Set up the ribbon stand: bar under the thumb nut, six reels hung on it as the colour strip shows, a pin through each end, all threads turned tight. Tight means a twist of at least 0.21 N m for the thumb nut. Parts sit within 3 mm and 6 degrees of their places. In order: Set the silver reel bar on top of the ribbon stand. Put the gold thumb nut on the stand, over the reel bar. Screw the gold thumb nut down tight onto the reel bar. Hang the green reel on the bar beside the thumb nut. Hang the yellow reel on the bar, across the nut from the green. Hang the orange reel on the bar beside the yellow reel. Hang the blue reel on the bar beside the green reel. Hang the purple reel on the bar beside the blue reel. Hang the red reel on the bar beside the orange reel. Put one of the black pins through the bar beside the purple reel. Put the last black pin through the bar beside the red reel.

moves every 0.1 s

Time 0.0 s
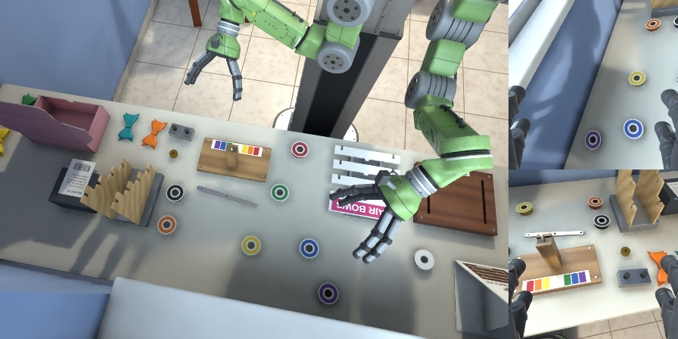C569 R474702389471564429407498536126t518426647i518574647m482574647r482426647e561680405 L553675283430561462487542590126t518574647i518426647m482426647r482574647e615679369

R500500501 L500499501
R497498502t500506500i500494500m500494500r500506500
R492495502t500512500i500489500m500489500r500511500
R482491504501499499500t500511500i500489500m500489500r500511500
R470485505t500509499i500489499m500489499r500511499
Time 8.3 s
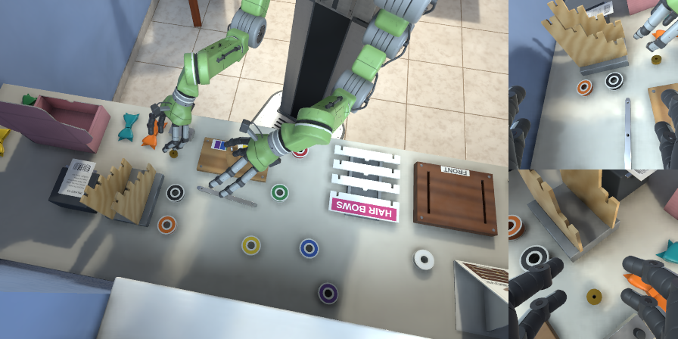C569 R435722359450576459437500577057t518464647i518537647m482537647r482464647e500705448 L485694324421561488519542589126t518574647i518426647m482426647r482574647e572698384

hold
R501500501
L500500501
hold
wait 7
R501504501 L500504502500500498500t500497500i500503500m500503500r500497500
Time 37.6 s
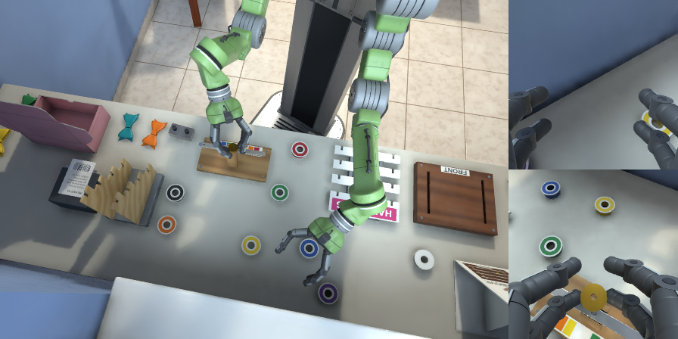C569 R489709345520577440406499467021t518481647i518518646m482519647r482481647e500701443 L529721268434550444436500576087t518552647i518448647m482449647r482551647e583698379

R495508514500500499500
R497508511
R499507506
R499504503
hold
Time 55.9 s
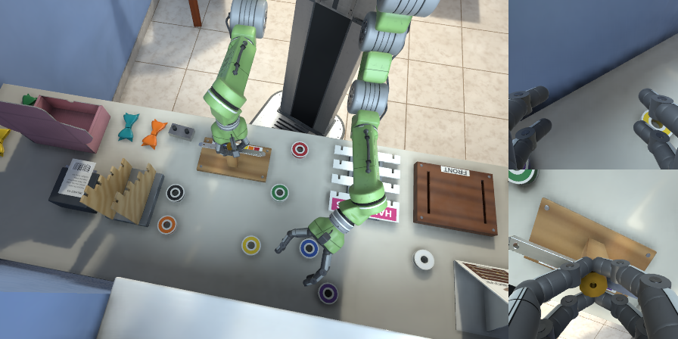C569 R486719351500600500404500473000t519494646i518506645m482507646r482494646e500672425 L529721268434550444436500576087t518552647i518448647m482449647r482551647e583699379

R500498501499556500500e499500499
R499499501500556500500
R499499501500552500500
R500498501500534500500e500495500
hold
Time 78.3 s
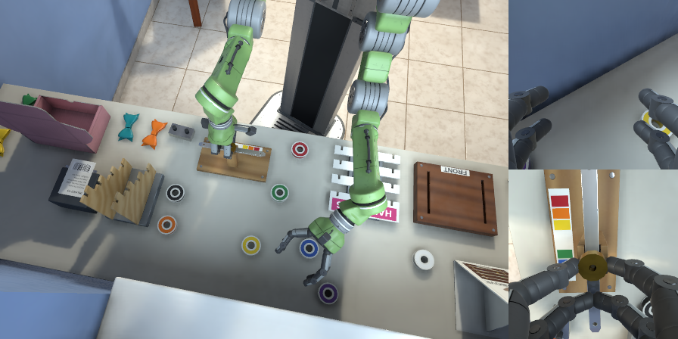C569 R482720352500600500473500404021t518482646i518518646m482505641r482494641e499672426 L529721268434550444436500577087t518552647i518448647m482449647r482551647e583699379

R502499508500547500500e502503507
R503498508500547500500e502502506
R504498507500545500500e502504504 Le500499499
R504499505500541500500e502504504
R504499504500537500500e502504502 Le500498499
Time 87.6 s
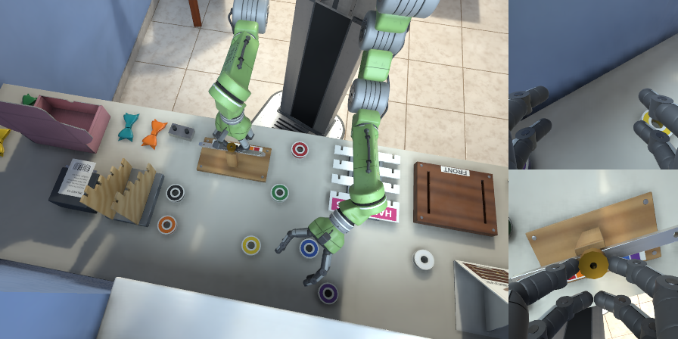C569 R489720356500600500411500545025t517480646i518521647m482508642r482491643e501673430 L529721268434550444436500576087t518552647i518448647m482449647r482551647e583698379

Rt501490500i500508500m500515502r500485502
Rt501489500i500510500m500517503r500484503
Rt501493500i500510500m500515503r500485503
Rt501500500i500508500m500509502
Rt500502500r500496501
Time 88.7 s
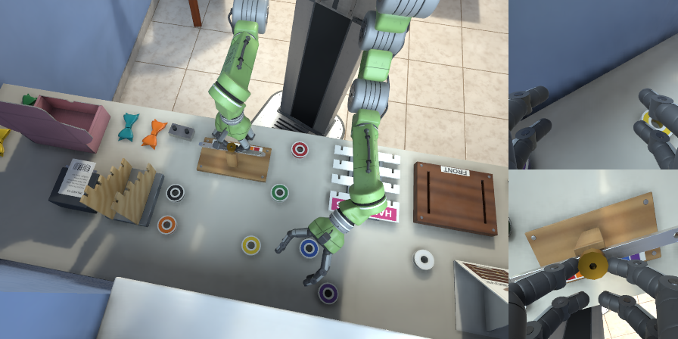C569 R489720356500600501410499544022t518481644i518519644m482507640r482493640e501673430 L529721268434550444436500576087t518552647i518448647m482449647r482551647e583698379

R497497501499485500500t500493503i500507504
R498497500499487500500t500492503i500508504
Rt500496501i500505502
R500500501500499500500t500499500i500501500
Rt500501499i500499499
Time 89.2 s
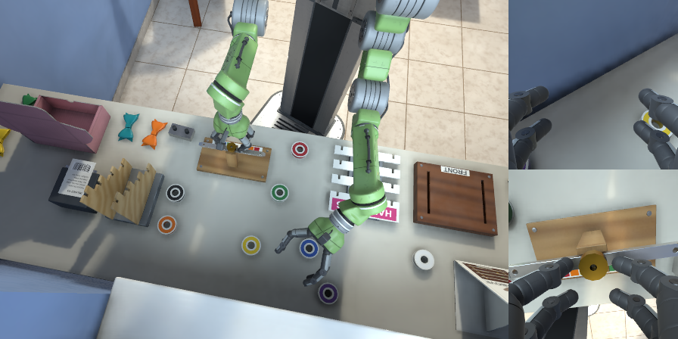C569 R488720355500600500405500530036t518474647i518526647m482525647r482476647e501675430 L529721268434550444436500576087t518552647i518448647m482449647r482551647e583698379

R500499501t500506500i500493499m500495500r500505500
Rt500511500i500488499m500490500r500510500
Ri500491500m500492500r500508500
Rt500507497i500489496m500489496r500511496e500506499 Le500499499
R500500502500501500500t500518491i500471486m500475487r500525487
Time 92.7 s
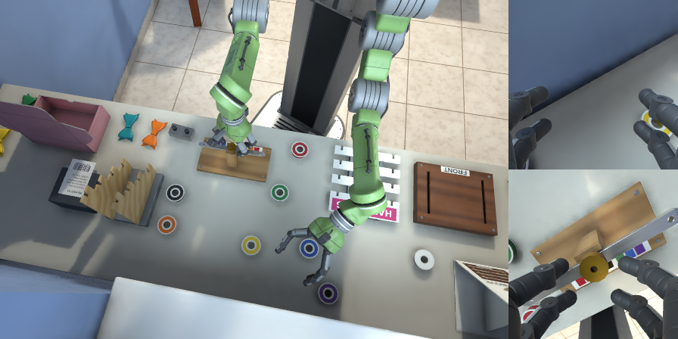C569 R489720354499600500424500565047t518469647i518532647m482527646r482473646e502671429 L529721268434550444436500576087t518552647i518448647m482449647r482551647e583698379

R499498502499499500500t500496500i500503500m500507501r500493501
R500497502500496500500t500491500i500509500m500511500r500489500
R500494501500493500500t501486500i500514500m500515500r500485500
R501489500499491500500t501483500i500517500m500518500r500482500e499501496 Le500499499
R502482497498491500500e499501495
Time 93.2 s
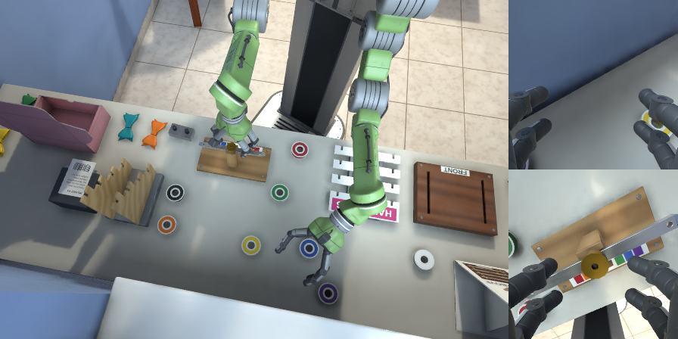C569 R489717354499600499419500558073t519455647i518544647m482544647r482456647e501671429 L529721268434550444436500576087t518552647i518448647m482449647r482551647e583698379

R505474491497493500500t500493500e500495491
R510470484495493499500e501490487
R516472475492492498500e502493484 Le500498499
R522482469490488498500
R526495465487482498500
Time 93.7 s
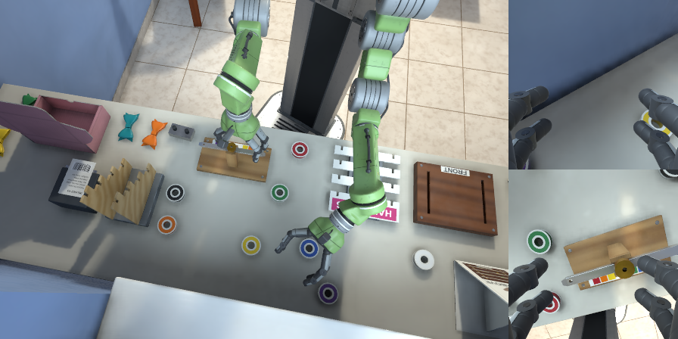C569 R494705345502599490412506547087t519448647i518551647m482551647r482449647e502669423 L529721268434550444436500576087t518552647i518448647m482449647r482551647e583698379

R528509465486477498500
R529522468485475498500
R528529473485473498500
R527533478485472498500
R525533482486472497500
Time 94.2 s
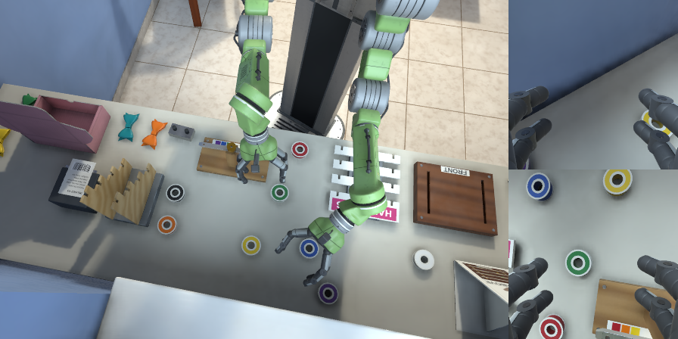C569 R509714327514595470401515503087t519448647i518551647m482551647r482449647e505681419 L529721268434550444436500576087t518552647i518448647m482449647r482551647e583698379

R523533486486471497500
R521530490486469498500
R519528493486467498500
R515524496487466498500
R511521500488465497500
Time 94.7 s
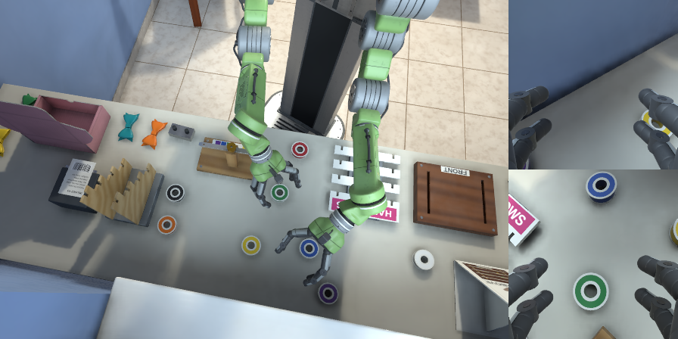C569 R522730320538585464419512442087t519448647i518551647m482551647r482449647e503690419 L529721268434550444436500576087t518552647i518448647m482449647r482551647e583698379

R507517503488465496500
R502513506489466496500
R498509509491468496500
R496505510493472496500
R496503509495478496500
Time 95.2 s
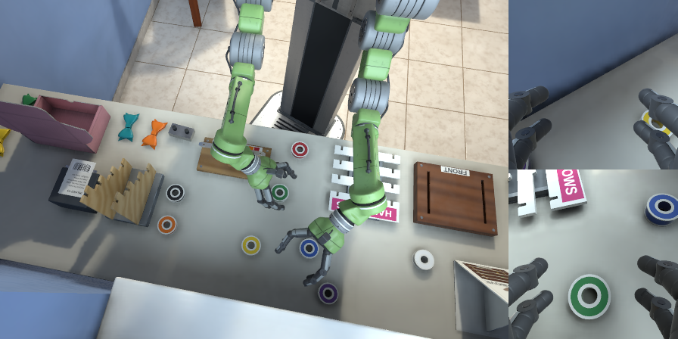C569 R524736322560577477461503408087t519448647i518551647m482551647r482449647e498689412 L529721268434550444436500576087t518552647i518448647m482449647r482551647e583698379

R496501507496485497500
R497500505498491499500
R499499503
R500499502500499500500
hold
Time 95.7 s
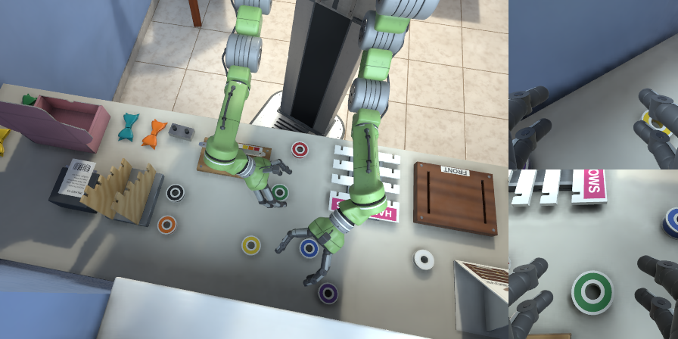C569 R523737325566574487480500402087t519448647i518551647m482551647r482449647e496688409 L529721268434550444436500576087t518552647i518448647m482449647r482551647e583698379

hold
R501502501t500507500i500495500m500495500r500505500
R503506501t500513500i500489500m500489500r500511500
R506512501t500513500i500488500m500488500r500512500
R506516500500499501500i500488500m500488500r500512500
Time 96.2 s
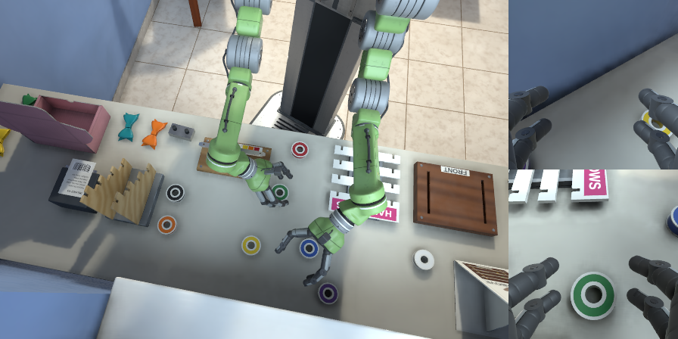C569 R524740325566574487480500402067t519459647i518543647m482543647r482457647e497688409 L529721268434550444436500576087t518552647i518448647m482449647r482551647e583698379

R505518501i500495500m500495500r500505500
R502516501t500504500i500495500m500495500r500505500
R501513502t500502500
R500507501t500506499i500491499m500491499r500509499
R500503501t500501500i500499500m500499500r500501500
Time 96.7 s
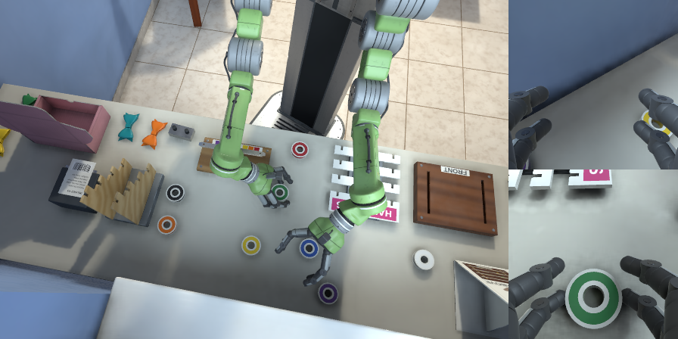C569 R525747324566574487481500402050t519466646i518532646m482535647r482465646e497690408 L529721268434550444436500576087t518552647i518448647m482449647r482551647e583698379

Rt500504499i500495499m500494499r500507499
Rt500499500i500502500m500499500r500501500
Rm500498500
hold
Rr500502500
Rm500497500
R500498502
R500495501r500503500 L499499502
R498491499501502499500m500497500
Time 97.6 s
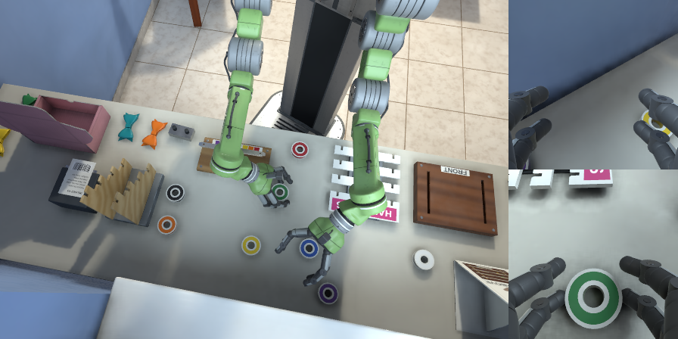C569 R525747325565575487481500402051t519466646i518534646m482535647r482464647e497690408 L529721268434550444436500576087t518552647i518448647m482449647r482551647e583698379

R496487495502505498500m500496500 L499499501
R490484489504512497500
R483483483507519495500r500504500 L499499501
R472482480510526492500 L496501502501500498500
R463482481512531490500m500496499 L490504504503501496500
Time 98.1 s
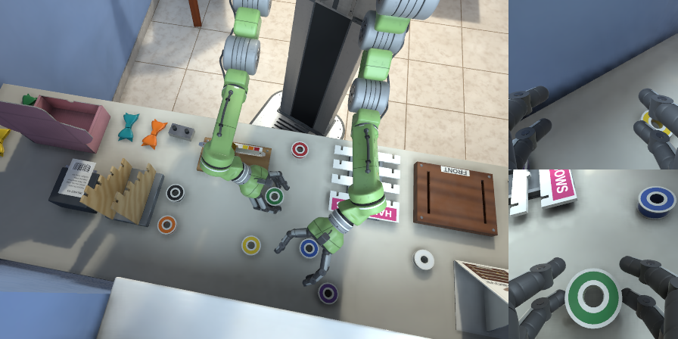C569 R520741319566572480462510408052t519466646i518534646m482535647r482465647e494686406 L528722268434550444436500576087t518552647i518448647m482449647r482551647e583697379

R455482489512534487500 L479509507506501493500
R451481500512533486500r500505499 L468514511507501491500
R448481511511530485500e483508524 L459519518508501490500
R447479518510527485500m500495499e484509526 L455522525508501490500
R446480524509525484500e485507527 L459522527507500491500e483500499
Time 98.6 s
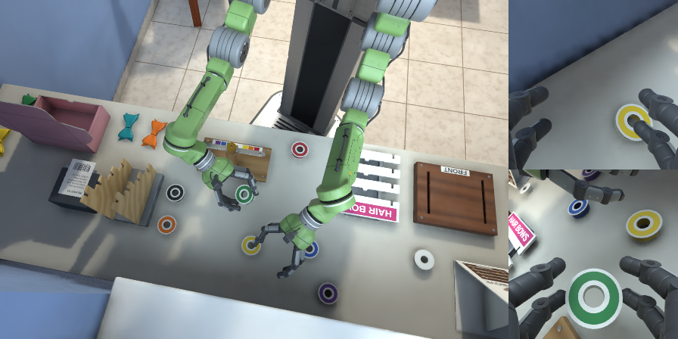C569 R493730317564562455424543451052t519466646i518534646m482535647r482465647e485688416 L511731275442567453437500578087t518552647i518448647m482449647r482551647e576695377

R447479527508523483500e485502526 L466518525506500493500e486502500
R448480529508521482500r500505499e491501514 L478512519504500495500e490500501
R448478529507520481500 L487506513503500497500
R450480529507519479500r500506499 L495503507
R452482530507519477500m500494499 L499500503
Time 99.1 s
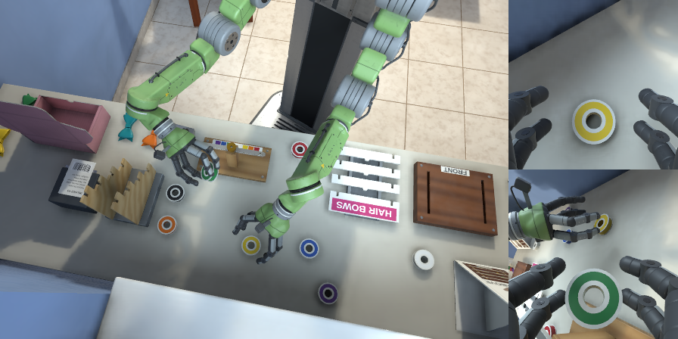C569 R465719332562548437432573488052t519466646i518534646m482535646r482465646e478689429 L500737284448575458437500578087t518552647i518448647m482449647r482551647e572695377

R456487531507518473500
R462493533507517470500
R473504533507514469500
R484513533506512470500
R496521530505509473500m500493500r500506500
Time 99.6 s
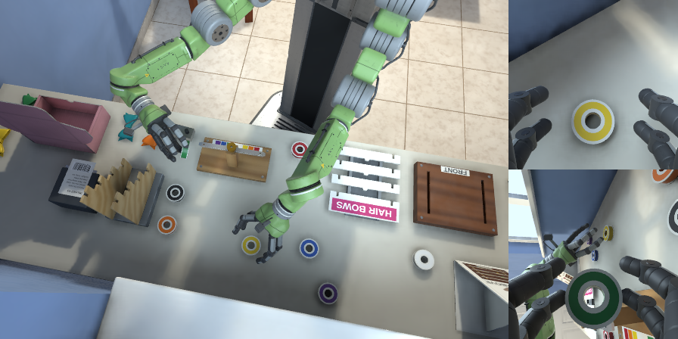C569 R448717348560524424478597513052t519466646i518534646m482535646r482465646e473689439 L500737284448575458437500578087t518552647i518448647m482449647r482551647e572695377

R503522525504505478500
R506518517502503485500
R505512510501501492500m500493499r500507499
R503506505
R502501502500500499500
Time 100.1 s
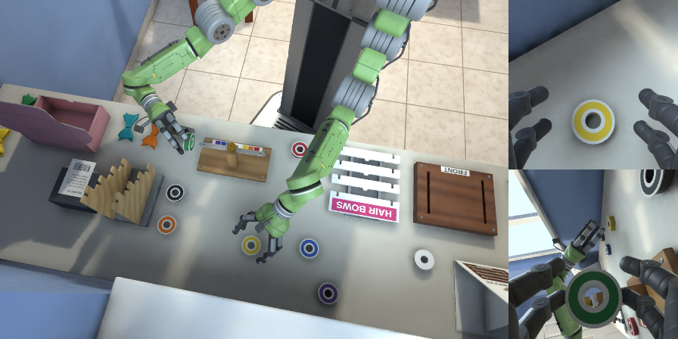C569 R449725356560512421503598517052t519466646i518534646m482535647r482465647e474692442 L500737284448574458437500578087t518552647i518448647m482449647r482551647e572695377

hold
hold
hold
Rm500493498
hold
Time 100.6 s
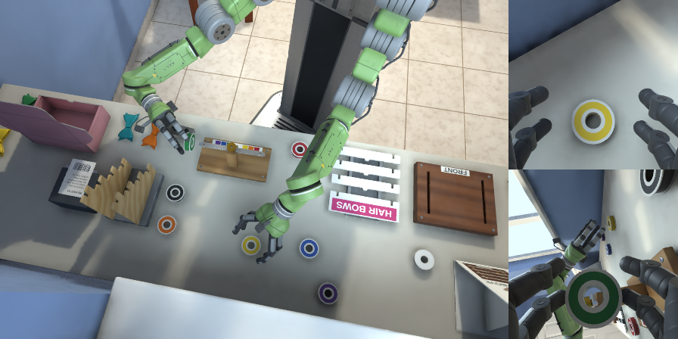C569 R449725356560511421504598517052t519466646i518534646m482535647r482465647e475693443 L500737284448574458437500578087t518552647i518448647m482449647r482551647e572695377

Rr500508498
hold
Rm500492498
Rm500492499
hold
Rm500491499 L499501500t500493500i500505500m500505500r500495500
L498504499t500488500i500511500m500511500r500489500
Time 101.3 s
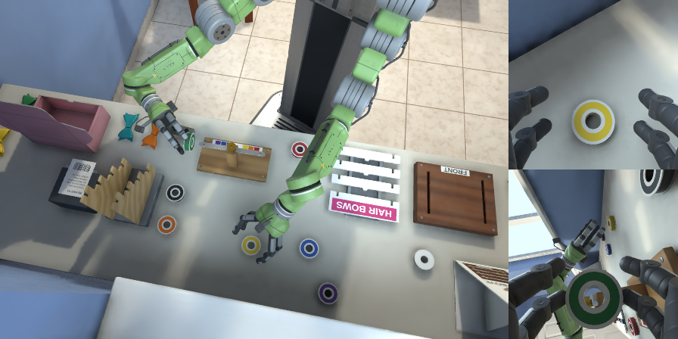C569 R449725356560511421504598517052t519466646i518534646m482535646r482466646e475693443 L500737284448574458437500578087t518552647i518449647m482449647r482551647e572695377

R501499500r500507499 L497509498t500488500i500512500m500512500r500489500
L496515497i500512500m500512500r500488500
L496517497t500496500i500505500m500505500r500495500
L497517499t500497500i500505500m500505500r500495500
Rm500490499 L499513500t500495500i500504500m500504500r500496500
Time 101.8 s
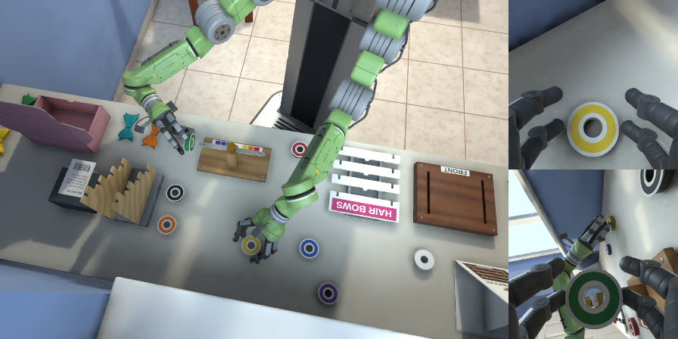C569 R449725356560511421504598517052t519466646i518534646m482535646r482466646e475693443 L498745282448575458437500578059t518538647i518462647m482463647r482538647e570696375

L500509501t500497499i500506499m500506499r500494499
L501505500t500498500i500502500m500502500r500498500
Lt500499500
Lr500498500
Lm500502500
hold
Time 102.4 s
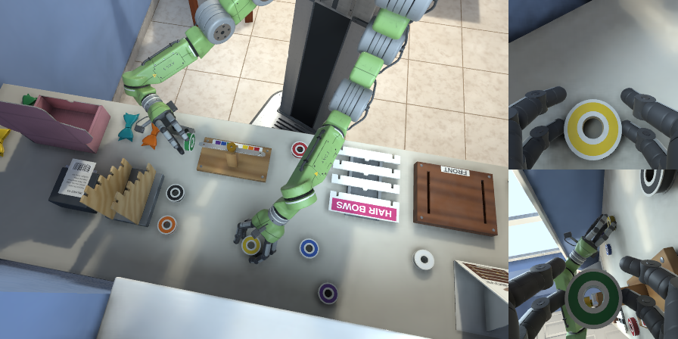C569 R449725356560511421504598517052t519466646i518534646m482534647r482465646e475693442 L498748282448575458437500578052t518534647i518466647m482465647r482536647e570696375

Rr500508499 Lr500497500
Rr500508500 Lm500503500
Rr500509500 L501499501
L501497501r500497500
L501494501499501500500r500496500
L501490502499503500500m500504499r500496499
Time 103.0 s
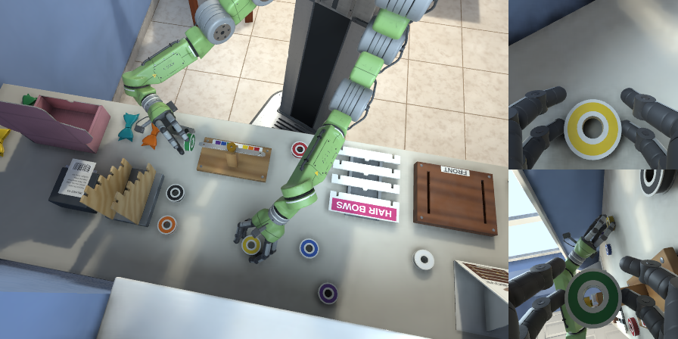C569 R449725356560511421504598517052t519466646i518534646m482534647r482465647e475693442 L498746283448574458438501578052t518534647i518466647m482465647r482535647e570696375

R501499501500499500500r500510498 L504487506498507499500
L507485511496514497500r500496499
R501499500 L511485517494523495500
L514486522491531494500
L515488525488537494500
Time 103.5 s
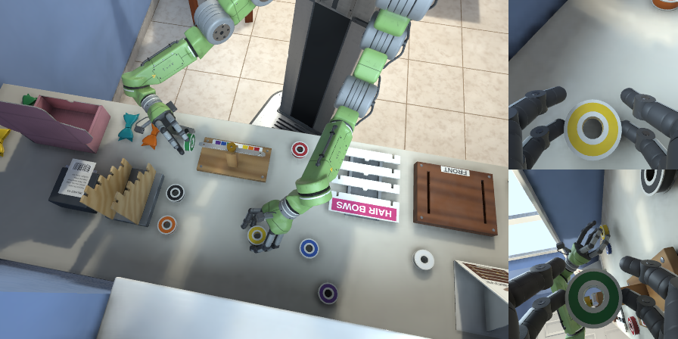C569 R450725356561511422504598517052t519466646i518534646m482534647r482466647e474692442 L503739291440575471471514595052t518534647i518466647m482465647r482535647e574696378

L515490527486540496500m500505500
Rr500509498 L514492527484542498500r500495500
L513493526483542500500
Rr500510497 L513494525481542502500m500505499
L513495525480541505500r500495499
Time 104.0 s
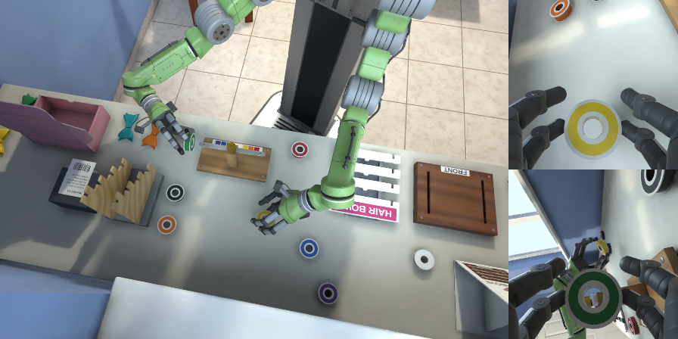C569 R450725356561511422504598517052t519466646i518534646m482534647r482466646e474692442 L509736305429570496539544581052t518534647i518466647m482465647r482535647e579697380

L514494524479541507500
L515492524478540509500m500505499r500494499
Rm500490498 L517490524476539510500
L518490525475538511500
Rr500509499 L518489527475537513500m500506499
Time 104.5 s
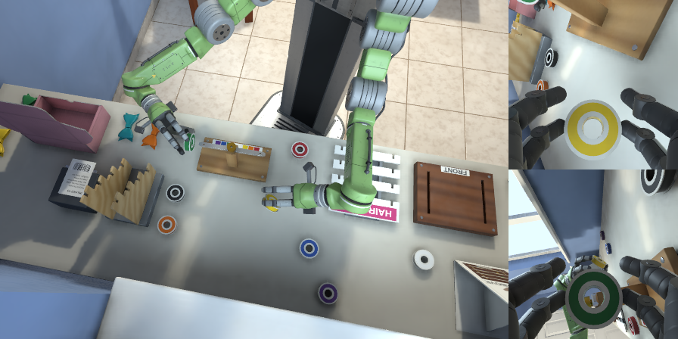C569 R450725356561511422503598517052t519466646i518534646m482535647r482466646e474692442 L516732317424562518564573523052t518534647i518466647m482465647r482535647e582699380

L517489528475537514500r500494499
Rm500489498 L515489529475537515500
Rr500510499 L512491531475536516500
L508493532475535517500r500493499
L504496533475535519500
